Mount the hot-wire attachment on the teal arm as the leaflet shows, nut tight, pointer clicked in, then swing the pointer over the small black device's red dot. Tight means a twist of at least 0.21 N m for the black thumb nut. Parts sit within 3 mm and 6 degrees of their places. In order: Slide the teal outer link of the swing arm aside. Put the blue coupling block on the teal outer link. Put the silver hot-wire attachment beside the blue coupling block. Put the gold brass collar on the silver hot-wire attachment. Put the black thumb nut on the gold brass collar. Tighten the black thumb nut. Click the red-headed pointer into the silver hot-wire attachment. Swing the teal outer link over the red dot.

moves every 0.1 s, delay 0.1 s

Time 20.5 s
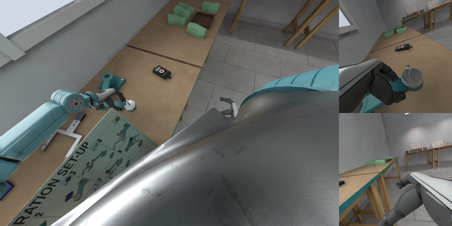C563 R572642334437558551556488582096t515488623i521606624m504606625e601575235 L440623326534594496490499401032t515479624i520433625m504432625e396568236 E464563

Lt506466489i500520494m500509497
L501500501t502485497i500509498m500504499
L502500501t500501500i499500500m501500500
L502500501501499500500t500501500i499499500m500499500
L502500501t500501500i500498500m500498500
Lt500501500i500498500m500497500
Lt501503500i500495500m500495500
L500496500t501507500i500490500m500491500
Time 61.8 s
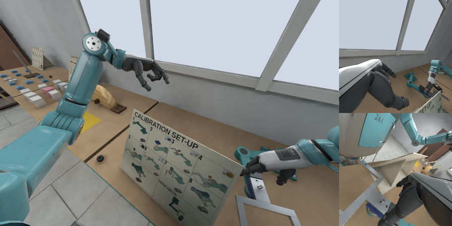C539 R574596289498600496403499524069t515489623i516604625m506544581e626569226 L490540343556558440427500432043t515493624i515413626m506457574e417564312 E517539

Rm500500495
R495501507t500509501i500494501
R485503519501499500500t500515501i500488501
R476507529t500515499i500484498
R471511535501498499500t500511494i500486492
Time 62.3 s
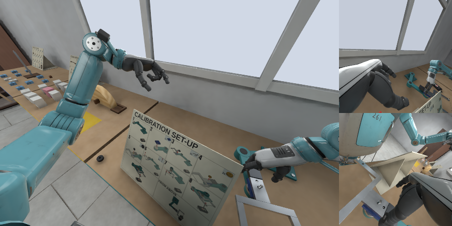C539 R571597293498600496403499524060t515496624i516599625m506543574e624571231 L490540343556558440427500432043t515493624i515413626m506457574e417564313 E517539

R470515537t500511487i500487484
R471518537502499499500t500511484i500489485
R471521536502499500500t501510488i501490491
R472523535502499500500i500496497
R473527533502499499500t500503498i500497500
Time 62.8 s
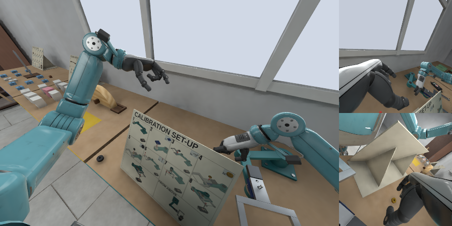C539 R556605311499600497402500521029t516516609i516576608m506543574e611577250 L491540343556558440427500432043t515493624i515413626m506457574e417564312 E517539

R474529532502499499500i500499500
R477531529502499500500t500503499i501497499m500500499
R482534523502499500500t500502500i500499500m499500500
R488533515i500498500m499500500
R494527508t500504499i500495499m500500498
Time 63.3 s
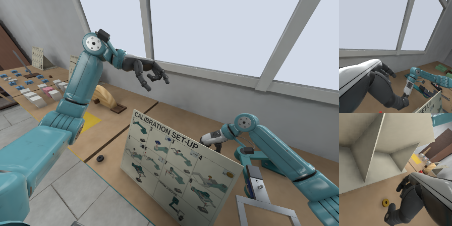C539 R544620327500600499402500519023t516520606i517572607m506543574e596581261 L491540343556558440427500432043t515493624i515413626m506457574e417564312 E517539

R498518504t501501500i500501500m501500500
hold
hold
Rt500499500m500500501
hold
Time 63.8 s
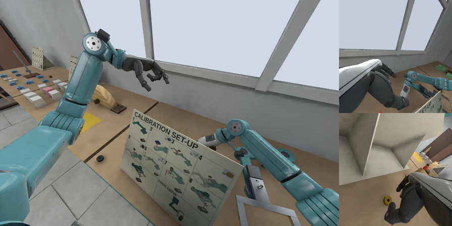C539 R542628329500600500402500519021t517522606i517573607m507543574e592583262 L490540343556558440427500432043t515493624i515413626m506457574e417564312 E517539

R500501500
R500507500
R499514500
R499516500
R500514500
R500512500
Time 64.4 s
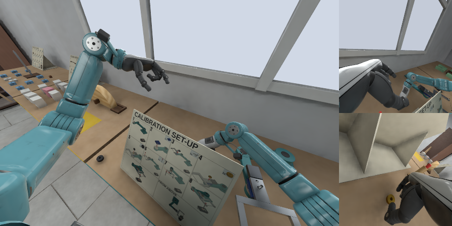C539 R542633329500600500402500519022t517521606i517573607m507543574e591585262 L490540343556558440427500432043t515493624i515413626m506457574e417564312 E517539

R500510500
hold
hold
hold
Rt500503500i500497500
Rt500505500i500495500
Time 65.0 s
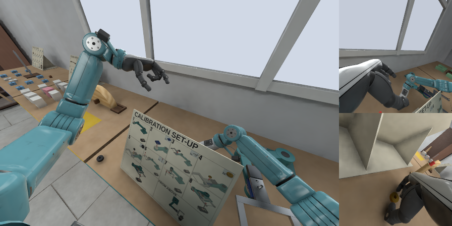C539 R542637329500600500402500519022t517521606i517573607m507543574e590586261 L490540343556558440427500432043t515493624i515413626m506457574e417564312 E517539

hold
Ri500495500
Ri500495500
Rt501501500i501495500
Rt501502500i501495500
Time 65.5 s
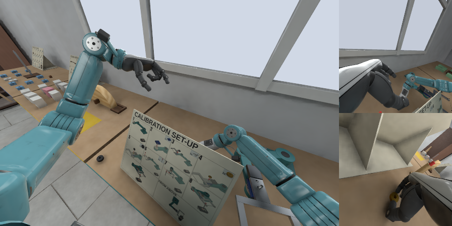C539 R542637329500600500402500519013t517526606i517566608m507543574e590586261 L490540343556558440427500432043t515493624i515413626m506457574e417564312 E517539

Rt501503500i501495500
R500501500t499500500i500499500
R500502500t500502499i500498499m500500498
R500503500i500498498m500500497
R500503500t500504499i500496499m500500497
R500503500i501495498m500500497
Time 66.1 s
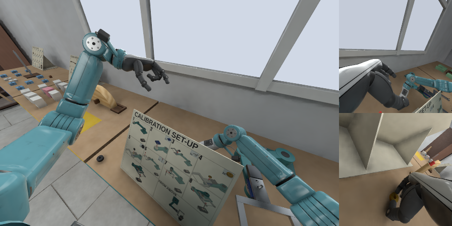C539 R542637329500600500402500519011t518528606i518564608m507543573e590586261 L490540343556558440427500432043t515493624i515413626m506457574e417564312 E517539

Rm500500497
Rm500500497
hold
Rm500500497
hold
hold
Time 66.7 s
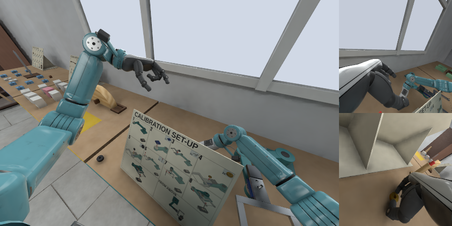C539 R542637329500600500402500519010t518528607i518564608m507543567e590586262 L490540343556558440427500432043t515493624i515413626m506457574e417564312 E517539

R500495500m500501498
R500487499
R501475497
R503466493
R508461484
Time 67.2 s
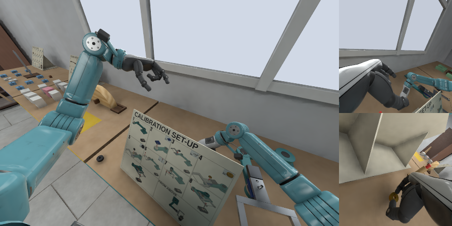C539 R542630328500600500402500519011t518528607i518564608m507544565e592585261 L490540343556558440427500432043t515493624i515413626m506457574e417564312 E517539

R513460475
R517463468
R519466464
R520469462
R522472461498500500500
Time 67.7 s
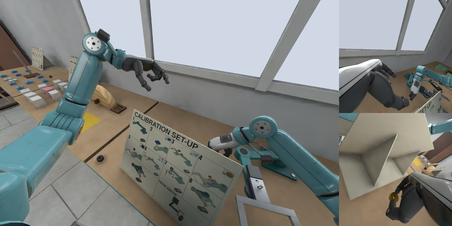C539 R551609312500600501402500519011t518528607i518564608m507544565e608580250 L490540343556558440427500432043t515493624i515413626m506457574e417564312 E517539

R526479460498501501500
R530485460498503501500
R533486462498503501500
R535485466498503500500
R533488471
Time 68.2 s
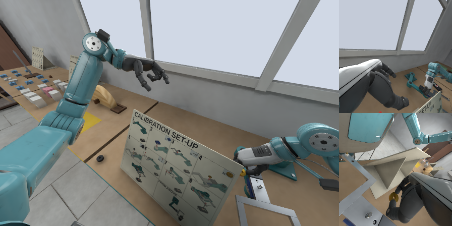C539 R565600293499600499403499523011t518528607i518564608m507544565e620576235 L490540343556558440427500432043t515493624i515413626m506457574e417564312 E517539

R528493477
R519503486499500501500
R509511493
R503510498
R501504500
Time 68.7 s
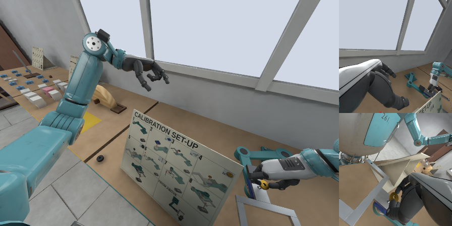C539 R575600285499600498403499524011t518528607i518564608m507544565e627571221 L490540343556558440427500432043t515493624i515413626m506457574e417564312 E517539

hold
hold
R500500501498500499500
R499501501495500497500
R499502501495500497500
R500503501
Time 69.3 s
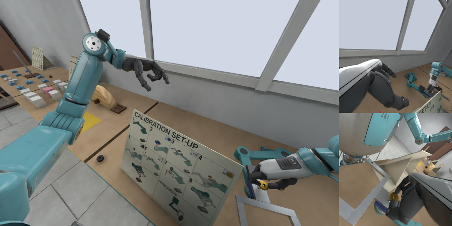C539 R575601285501600494403503524011t518528607i518564608m507544565e626571222 L490540343556558440427500432043t515493624i515413626m506457574e417564312 E517539

R500503500
R500504500
R500505500
R500505500
R500505500
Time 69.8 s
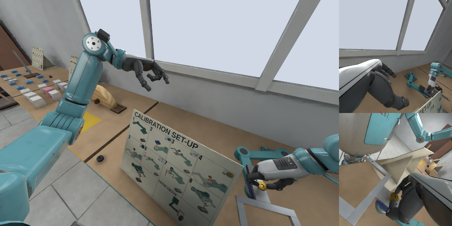C539 R575603285502600493403504524011t518528607i518564608m507544565e625572223 L490540343556558440427500432043t515493624i515413626m506457574e417564312 E517539

R500505500
R500505500
R500504500
R500504500
R500505500
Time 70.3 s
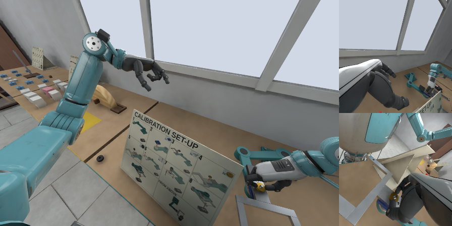C539 R575605285502600493403504524011t518528607i518564608m507544565e625573223 L490540343556558440427500432043t515493624i515413626m506457574e417564312 E517539

R500504500t500503498i501496499
R500500500
hold
hold
hold
hold
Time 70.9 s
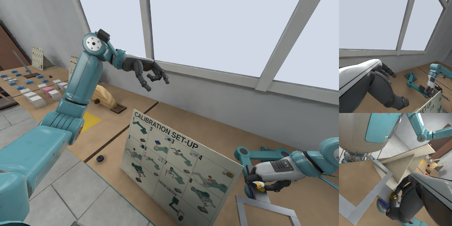C539 R575606285502600493403504524011t518528607i518564608m507544565e625573223 L490540343556558440427500432043t515493624i515413626m506457574e417564312 E517539

hold
Ri500496498
R500500499500499500500t500501499i500498499
Rt500499500i500501500
R500500500500500500500
Rt500498500i500502500
Rt500497500i500503500
Rt500495500i500504500
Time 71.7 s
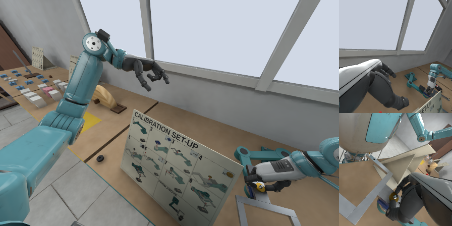C539 R575606285502600493403504523013t518527607i518566608m507544565e625573223 L490540343556558440427500432043t515493624i515413626m506457574e417564312 E517539

Rt499494501i499507500m500499504
R500496500t499496500m500500506
R500490500i499504499m500499507
R499482500m500500505
R496476502500501500500m500500504
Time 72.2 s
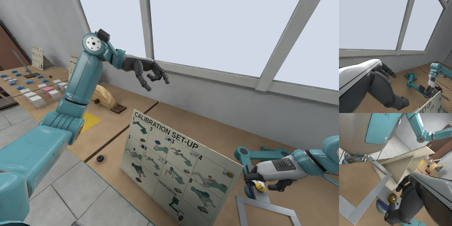C539 R575602285502600493403503523022t517521607i517573608m507543572e625572224 L490540343556558440427500432043t515493624i515413626m506457574e417564312 E517539

R488468507500502500500
R479462513501503500500
R473460516501504500500
R471461517501504501500
R470462517501504501500
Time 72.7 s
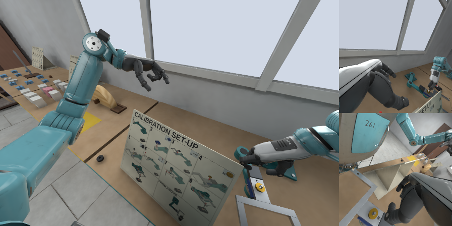C539 R566585290502600494404503528022t517521607i517573607m507544574e623569235 L491540343556558440427500432043t515493624i515413626m506457574e417564312 E517539

R470462518502504501500
R470461518502505500500
R470461517502505500500
R470461517502504501500
R470462517502504501500
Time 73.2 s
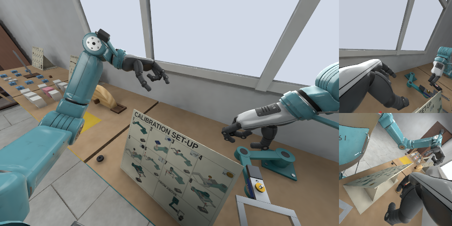C539 R550565300501600497407502536022t517521607i517573607m507544574e615561255 L491540343556558440427500432043t515493624i515413626m506457574e417564312 E517539

R471461518502504501500
R471462517502504500500
R474467515501504500500
R479473512501503500500
R489485507501502501500
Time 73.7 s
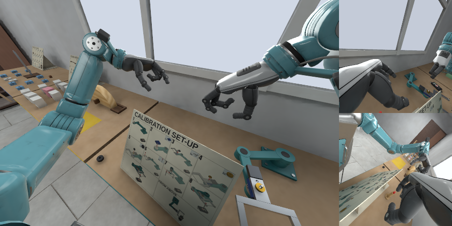C539 R536546308501600498409501542022t517521607i517573607m507544574e603546271 L491540343556558440427500432043t515493624i515413626m506457574e417564312 E517539

R496495502
hold
hold
hold
B499503503
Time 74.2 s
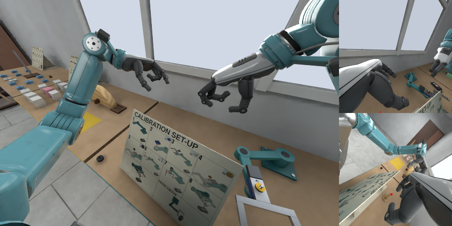C539 R534543309500600499410500543022t517521607i517573607m507544574e600543273 L490540343556558440427500432043t515493624i515413626m506457574e417564312 E517539

B497513511
B493528522
B489541533
B486550541
B485555545
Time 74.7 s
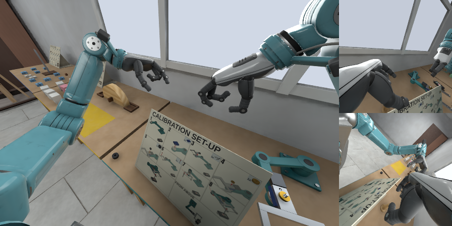C539 R534543309499600499410500543022t517521607i517573607m507544574e604544271 L490540342556558440427500432043t515493624i515413626m506457574e421564313 E517539

B485556546
B486553544
B487546538
B490535529
B494521518
